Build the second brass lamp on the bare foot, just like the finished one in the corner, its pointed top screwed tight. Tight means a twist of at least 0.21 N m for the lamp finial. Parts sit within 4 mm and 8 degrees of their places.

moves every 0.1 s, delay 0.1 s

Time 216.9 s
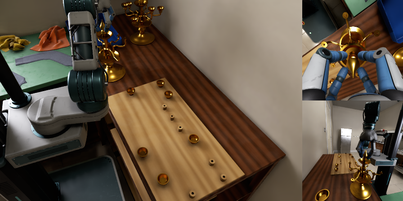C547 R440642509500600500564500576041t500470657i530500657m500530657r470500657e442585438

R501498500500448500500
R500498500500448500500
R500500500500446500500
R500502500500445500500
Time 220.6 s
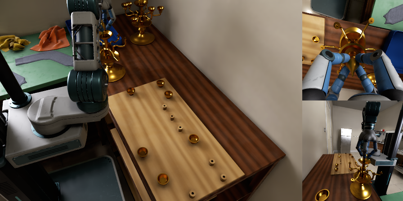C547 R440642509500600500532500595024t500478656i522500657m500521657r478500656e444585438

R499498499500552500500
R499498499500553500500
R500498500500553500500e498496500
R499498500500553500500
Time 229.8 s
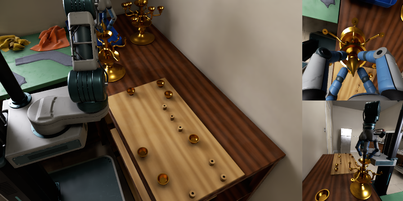C547 R440642509500600500600500507042t500469657i530500657m500530657r470500657e442584438

R499500500500448501500e510504499
R499499500500448500500
R502500500500447500500e506506503
R501502500499445501500
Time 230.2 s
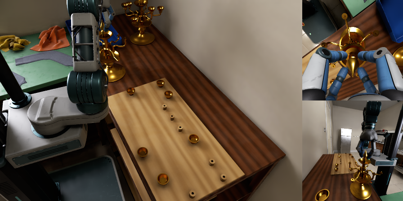C547 R440641509501600500567499575042t500470657i530500657m500530657r470500657e445587438

R499501500499445500500
R500500500500445500500
R501500499500445501500
R500501500500445501500
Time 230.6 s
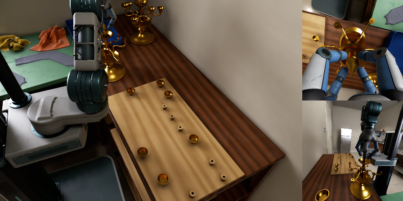C547 R440642509500600500491500600042t500470657i530500657m500530657r470500657e447586440

R499501500500446500500
R501500499500446500500
R500500500500445500500
R500501501499445500500
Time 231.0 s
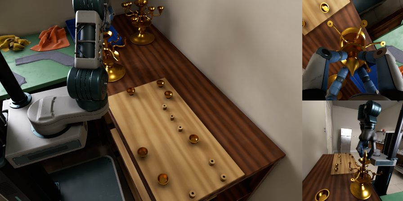C547 R440642509500600501421500562042t500470657i530500657m500530657r470500657e449586443

R500501500499446500500
R500500499500446500500
R500500499500445500500e501501507
R500500500500445500500e500500504
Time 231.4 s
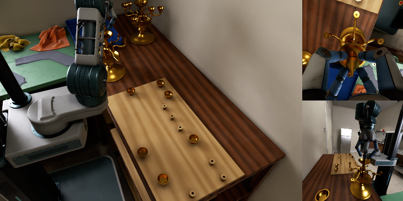C547 R440642509500600500401500485042t500470657i530500657m500530657r470500657e449586447

R500501500500445500500e500499501
R500500500500445500500e500500500
R500499500500454500500
R500500500500475499500e499499500
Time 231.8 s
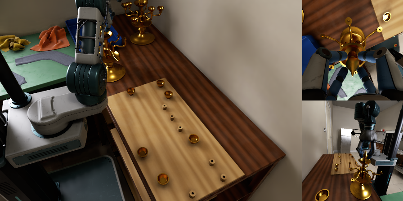C547 R440642509500600500442500419042t500470657i530500657m500530657r470500657e449586448

R500501500500492499500
hold
hold
hold
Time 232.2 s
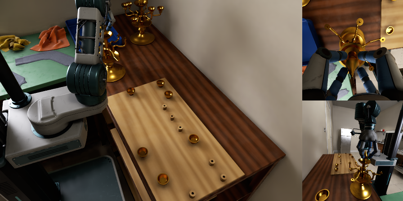C547 R440642509500600500454500411042t500470657i530500657m500530657r470500657e449586448

hold
Rt500504500i497500500m500496500r504500500
hold
Rt500504500i497500500r504500500
Rt500504500i497500500m500496500r504500500
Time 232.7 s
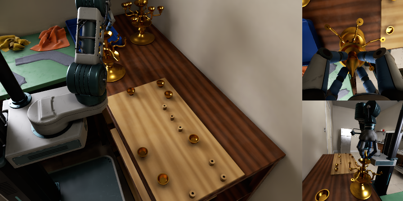C547 R440642509500600500454500411035t500473657i528500657m500527657r473500657e449586448

Rt500504500i497500500r504500500
Rt500504500i497500500m500496500r504500500
Rt500499500i497500500m500496500r504500500
Ri496500501m500499501r499500500
Rt500510495i487500494m500487494r514500493
Rt500522489i471500483m500471483r530500482
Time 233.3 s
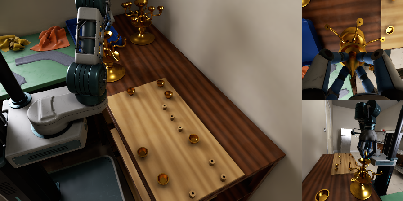C547 R440642509500600500454500411027t500476657i523500657m500522657r477500657e449586448

Rt500523488i468500480m500468480r534500479
R500499500
R500499500500509500500t500521489i470500481m500470481r532500481
R500498500500530500500
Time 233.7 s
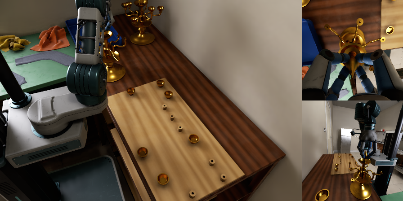C547 R440642509500600500445500417025t500477656i522500657m500522656r478500657e449586448

R500498500500548500500
R500499500501555500500t500524487i466500477m500466477r535500477
R500498500501556500500t500526485i462500473m500462473r539500472
R500498499500555500500t500529482i459500469m500459469r542500468
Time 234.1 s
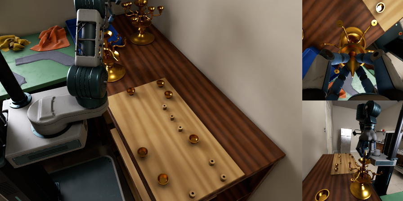C547 R440642509500600500404500472025t500478656i522500656m500521656r478500657e449586444

R500498499500555500500
R500498499500556500500
R500498499500556500500
R500498499500555499500
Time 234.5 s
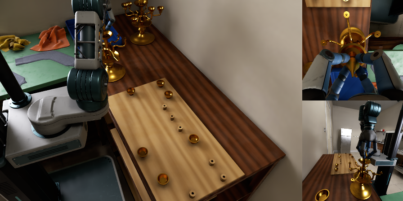C547 R440643510500600500414500551024t500478656i522500656m500521656r479500656e447586440

R500498499500555499500
R500498499500555500500
R499498499500555500500
R499498499500556500500
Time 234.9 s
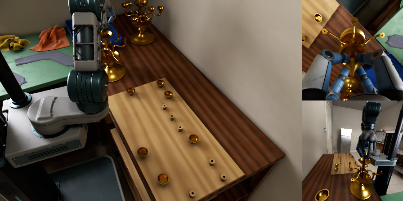C547 R440643510500600500479500598024t500478656i522500656m500521656r479500656e445585438

R499498499500556500500
R499498499500555500500
R499498499500555500500
R499498499500555500500
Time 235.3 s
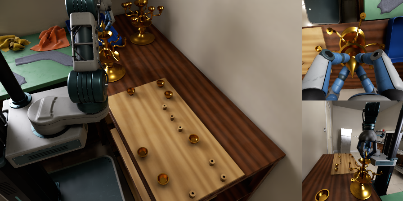C547 R440643509500600500558500582024t500478656i522500656m500521656r479500656e442586438

R499498499500555500500
R499498499500555500500e503491497
R499498500500555500500e508478494
R499497500500558500500
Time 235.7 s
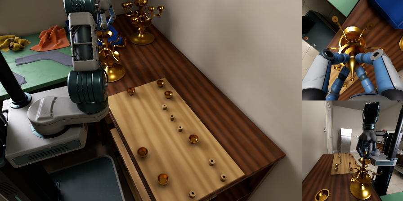C547 R440643509501600500599499515024t500478656i522500656m500521656r479500656e442582438

R499497500500549501500
R499497500501526500500
R499497500501508500500
hold
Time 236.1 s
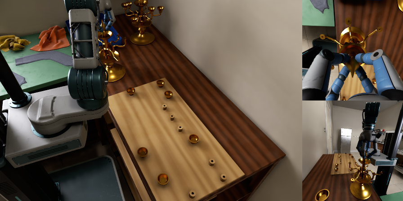C547 R440643509500600500595500470024t500478656i522500656m500521656r479500656e443581437

hold
Rt500525486i464501476m500464475r537501474
Rt500511495i484501492m500483491r517501491
Rt500499500i501500500m500501500r499500500
Rt500497500i503500500m500503500r497500500
Rt500496500i504500500m500504500r496500500
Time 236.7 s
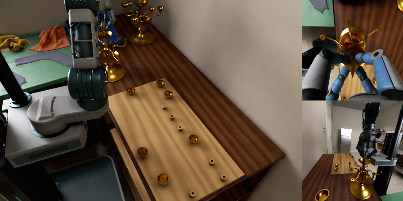C547 R440642509500600500595500470028t500476656i524500657m500524657r477500657e443581437

R500499500t500497500
hold
hold
R500500499500498500500t500499500i502500500m500503500r497500500
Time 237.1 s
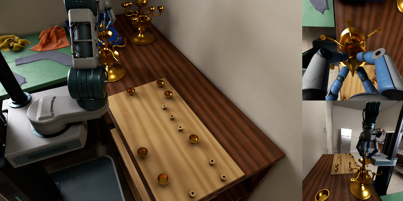C547 R440642510500600500596500471035t500473656i527500657m500527657r474500657e443581437

R500500499500480500500t500498501i503500501
R500500500500457500500t500497501r497500501
R501500500499444500500m500502501
R501500500499441500500
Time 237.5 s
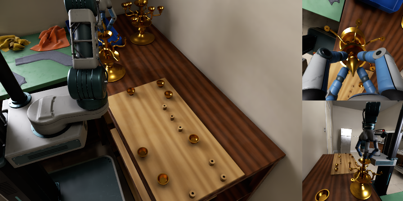C547 R440642509500600500598500522040t500470657i529500657m500529657r471500657e443581437

R500500500500441500500i501500500r499500500e499500500
R500500500501441500500
R499500500500440500500
R500500499500440500500e500500500
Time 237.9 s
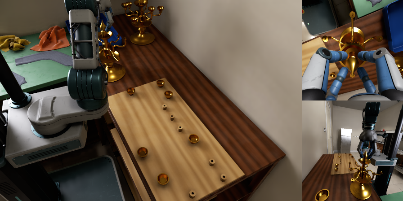C547 R440642509500600500545500589041t500470657i530500658m500530658r470500658e444582437

R500500500500440500500
R499500500500441500500e499499500
R500500500500441499500
R500500500500440500500e499500500
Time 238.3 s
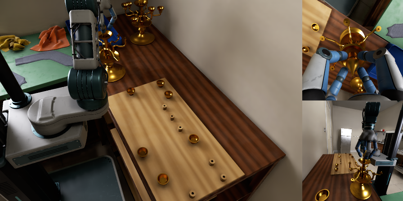C547 R440642509500600500461500592041t500470657i530500658m500530658r470500657e444582437

R500500500500440500500
R500500500500441500500e499500500
R500500500500441500500
R500499500500440500500
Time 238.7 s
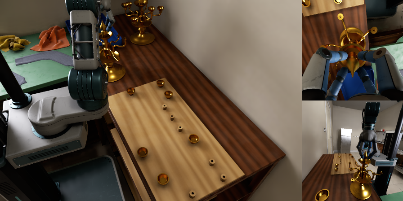C547 R440642509499600500404500528041t500470657i530500658m500530658r470500657e444583438

R501499500501440500500
R501500499501441500500
R500501499500441500500
R499501500500441500500
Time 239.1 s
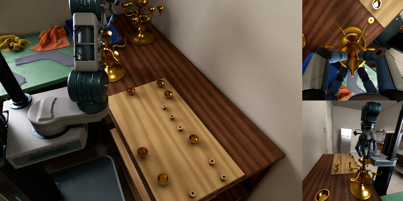C547 R440642509500600500417500444041t500470657i530500658m500530658r470500657e447586440

R499501500500441500500e501499501
R500500500500443500500e497500495
R500500499500460500500
R500500500500483500500
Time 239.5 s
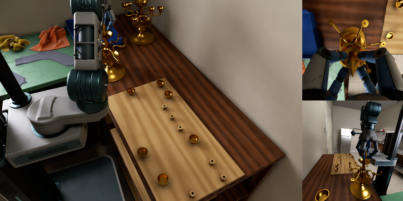C547 R440642509500600500480500402041t500470657i530500658m500530658r470500657e447586440

hold
hold
hold
Rt500504500i495500500m500494500r505500500
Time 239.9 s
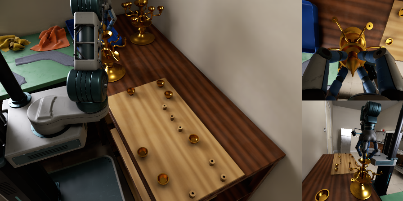C547 R440642509500600500483500402041t500470657i530500658m500530658r470500657e447586440

hold
Rt500504500i495500500m500494500r505500500
Rt500504500i495500500m500494500r505500500
Rt500504500i495500500m500494500r505500500
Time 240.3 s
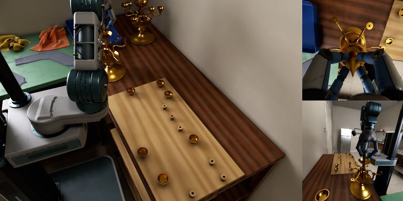C547 R440642509500600500482500402031t500475657i525500658m500524658r475500658e447586440

Rt500504500i498500500m500499499r505500500
Rt500503499i495500498m500494497r505500498
Rt500514493i476500488m500475487r523500488
Rt500525485i461500474m500460474r537500475
Rt500522487i465500477m500464477r533500478
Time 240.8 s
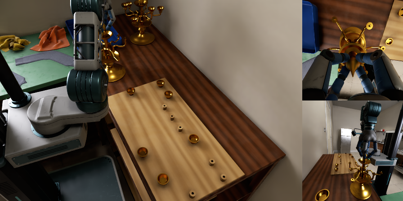C547 R440643509500600500482500402025t500478657i523500657m500522657r478500657e447586440

R500499500500508500500t500520489i467500479m500466479r532500480
R500499500500528500500
R500499499501544500500
R500499499501550500500t500523487i463500475m500462475r535500476
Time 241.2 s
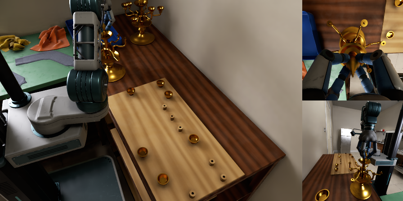C547 R440643509500600500449500414025t500478656i522500657m500522657r479500657e446586439

R500499500500550500500t500526484i460500471m500459470r539500472e490501497
R500499500499551500500t500528482i457500467m500456466r542500467
R500499499500552500500e487503504
R500499499501553500500r542500468
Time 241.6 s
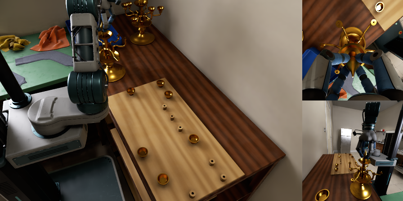C547 R440643510499600499404499472024t500478656i522500657m500521657r479500657e442588439

R500499499500553499500
R500498499500553499500
R500498499500553499500
R499498499500553499500
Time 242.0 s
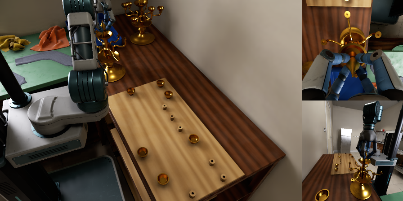C547 R440643509500600500413500549024t500478656i522500657m500521657r479500657e438587441

R499498499500553500500
R499498499500552500500
R499498499499552500500
R499498499499553500500
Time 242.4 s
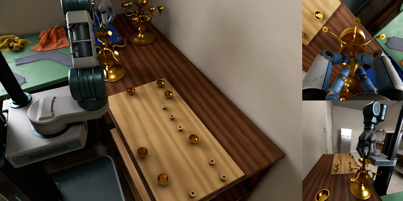C547 R440643509499600500482500598024t500478656i522500657m500521657r479500657e436587445

R499498499499553499500
R499498499499553499500e496497506
R499498500500553500500
R499498499500552500500e499498501
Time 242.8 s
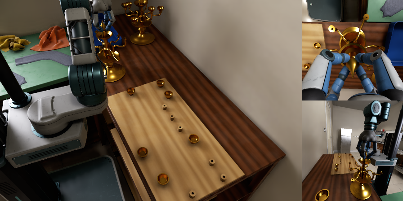C547 R440643509500600500549500587024t500478656i522500657m500521657r479500657e434587448

R499498500500552500500e501497497
R499498500500553500500e500498499
R499498500500553501500e501500500
R499498500500553501500e501500500
